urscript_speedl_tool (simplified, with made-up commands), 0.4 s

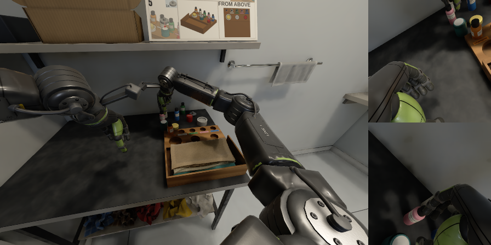R -113 331 581, 0 100 0, -37 0 93, 36, tips 15 21 124, 24 72 126, 6 72 125, -10 40 66, -22 39 60. L -191 284 285, 14 99 -10, 32 -14 -94, 46, tips 15 -16 124, 21 -77 125, 4 -78 125, -13 -78 122, -28 -80 109. Base. Head -33 35. Camera 443, 0 58 81, 100 0 0

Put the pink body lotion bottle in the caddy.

right: speedl(in_tool([0.002, 0.079, 0.016, 0.00, 0.00, 0.00]), a=5)
right: rq_move(160)
right: set_thumb([0.000, 0.000, 0.000])
right: set_index([0.000, 0.000, 0.000])
right: set_middle([0.000, 0.000, 0.000])
right: set_ring([0.000, 0.000, 0.000])
right: set_little([0.000, 0.000, 0.000])
left: speedl(in_tool([0.000, 0.000, 0.000, 0.00, 0.00, 0.00]), a=5)
left: rq_move(132)
left: set_thumb([0.000, 0.000, 0.000])
left: set_index([0.000, 0.000, 0.000])
left: set_middle([0.000, 0.000, 0.000])
left: set_ring([0.000, 0.000, 0.000])
left: set_little([0.000, 0.000, 0.000])
set_base([0.000, 0.000, 0.000])
set_head([0.00, 0.00])
